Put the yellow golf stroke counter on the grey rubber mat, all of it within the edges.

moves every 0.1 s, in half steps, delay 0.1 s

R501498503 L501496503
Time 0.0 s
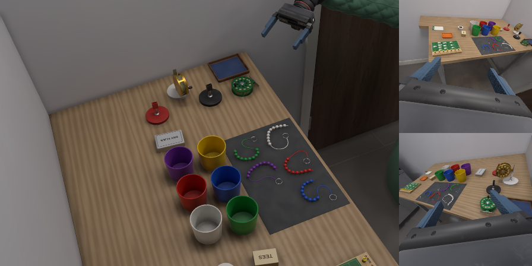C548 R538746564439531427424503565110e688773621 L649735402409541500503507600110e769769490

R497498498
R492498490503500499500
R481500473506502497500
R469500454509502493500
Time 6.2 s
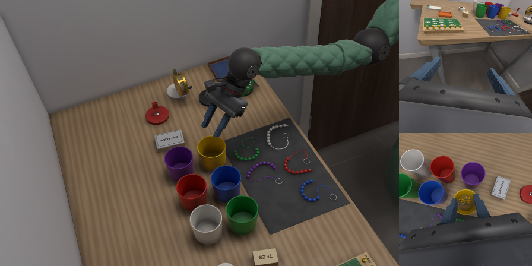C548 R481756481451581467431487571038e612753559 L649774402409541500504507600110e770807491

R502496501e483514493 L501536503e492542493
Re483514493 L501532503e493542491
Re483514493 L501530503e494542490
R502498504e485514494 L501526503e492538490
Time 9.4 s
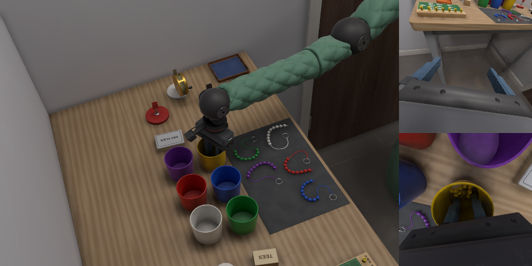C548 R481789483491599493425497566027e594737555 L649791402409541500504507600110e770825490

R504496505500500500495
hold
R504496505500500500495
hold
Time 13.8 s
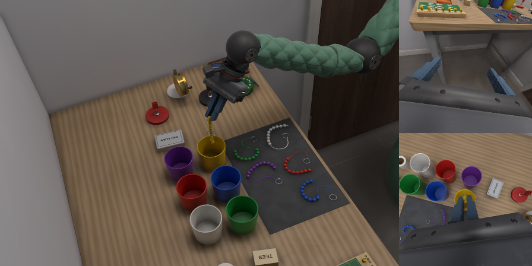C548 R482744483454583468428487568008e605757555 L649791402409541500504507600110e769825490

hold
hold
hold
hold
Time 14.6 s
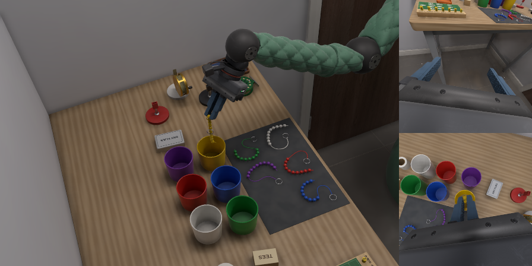C548 R482742483454583468428487568008e604756555 L649791402409541500504507600110e769825490

R531440474499494502500
R559458451499494502500
R575484435498492503500
R580500431498492503500 L502498501
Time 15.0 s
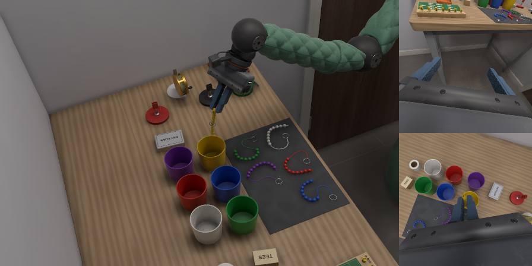C548 R488731477455582465425486565008e605753551 L649791402409541500503507600110e770825490

R580512431497492501500e543520470
R581518429497492501500e531524486
R578528435498492503500e523530500
R577536436498492503500e517534510
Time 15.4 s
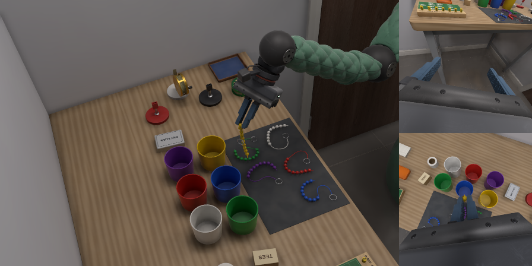C548 R503733464455581462423486562008e614759546 L649792402409541500504507600110e769825490

R569550441497492501500e515536514 L499496502
R556566452497492501500e523538509
R537576468497494501500e528538507
R525578482497494501500e527536509 L501496503
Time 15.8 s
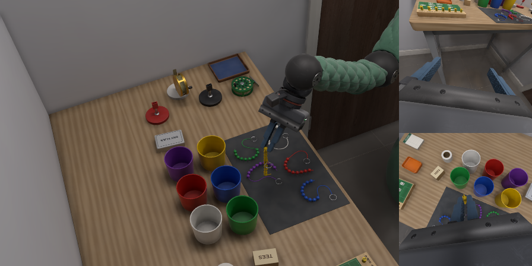C548 R519744450456579458419485557008e619768548 L649792402409541500504507600110e769825490

R514576492499494502500e514534520
R514570492499494502500e494530534
R515568490497494501500e495526532
R520564486497494501500e510524518
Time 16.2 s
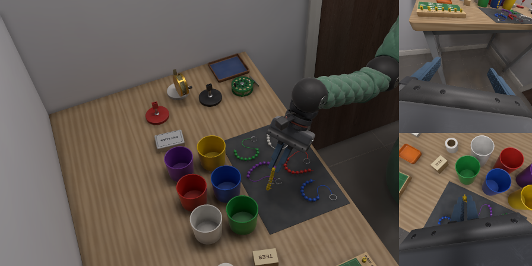C548 R523761446457579456417484554008e623776553 L649792402409541500504507600110e769825490

R525562482499494502500e520522505
R527558479499496502500e521518501
R526554480 L502496501
R523546481
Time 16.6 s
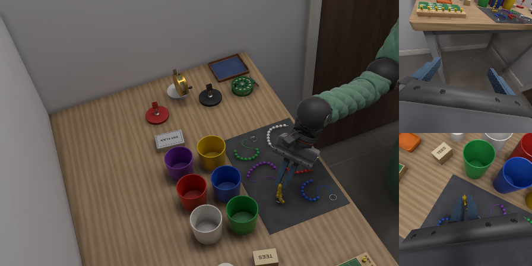C548 R528775442458578454415484551008e626782555 L649792402409541500504507600110e769825490

R521538484
R519532488e499506506
R514524492e492502509
R509520496e495500504
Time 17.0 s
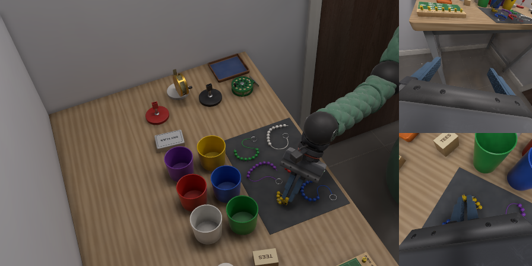C548 R532783438458578453415484551008e630785556 L649792402409541500504507600110e769825490

R506510497 L501496503
hold
R502496501
hold
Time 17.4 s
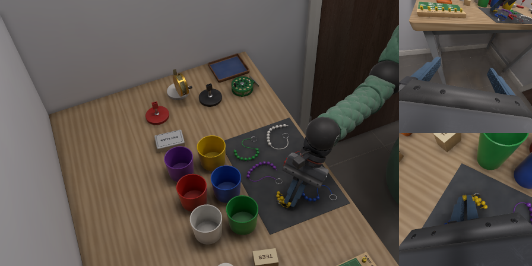C548 R533787437458578453415484551008e630786557 L649792402409541500504507600110e769825490

hold
hold
R501496503499500502525
hold
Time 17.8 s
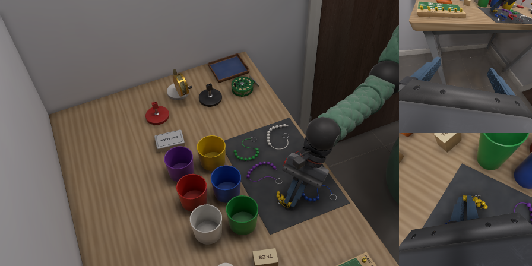C548 R533787437458578453415484551008e630786557 L649792402409541500504507600110e769825490

hold
hold
hold
hold
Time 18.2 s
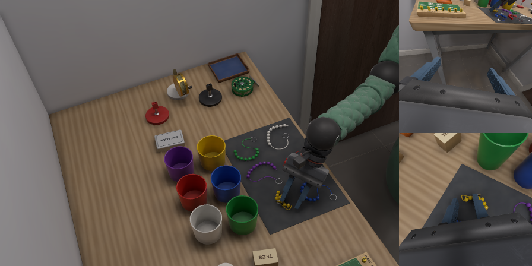C548 R533787437457577453415484551033e630786557 L649792402409541500504507600110e769825490

R502494504
R504484505
R507470509
R512448514
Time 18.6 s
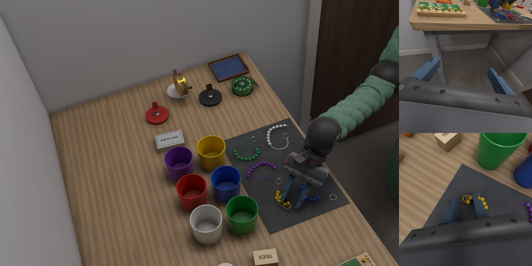C548 R533786437457577453415484551033e630786557 L649792402409541500504507600110e769825490

R517428522
R523414528e490488497
R527410532e488488497
R527416532e490488497
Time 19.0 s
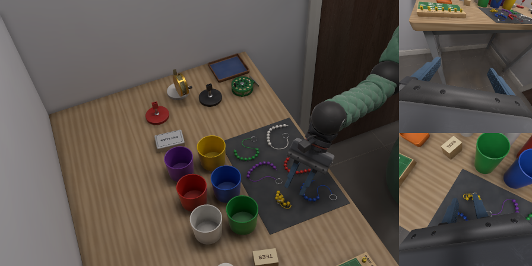C548 R537773441457577453415484551033e630786557 L649792402409541500504507600110e769825490

R525428529e492490493
R518446520e492490493
R512466514
R505482508
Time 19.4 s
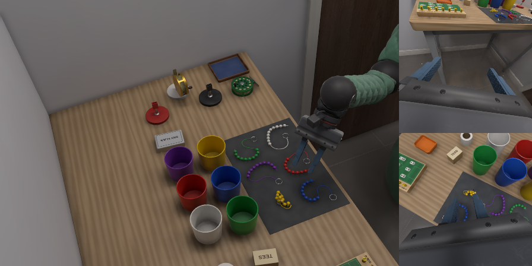C548 R542759446457577453415484551033e629785557 L649792402409541500504507600110e769825490

hold
hold
hold
hold
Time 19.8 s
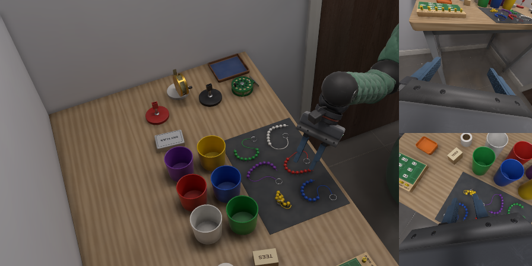C548 R542757447457577453415484551033e629784556 L649792402409541500504507600110e769825490

hold
hold
hold
hold
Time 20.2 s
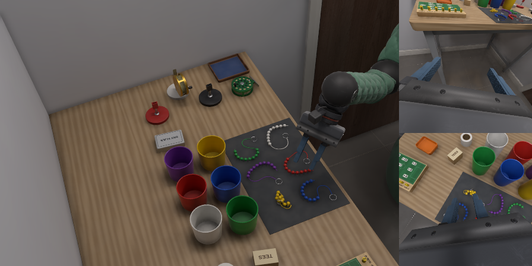C548 R542757447457577453415484551033e629784556 L649792402409541500504507600110e769825490

hold
hold
hold
hold
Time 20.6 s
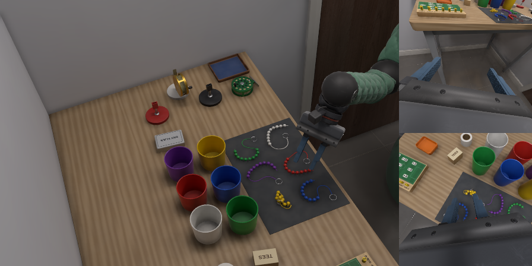C548 R542757447457577453415484551033e629784556 L649792402409541500504507600110e769825490

done
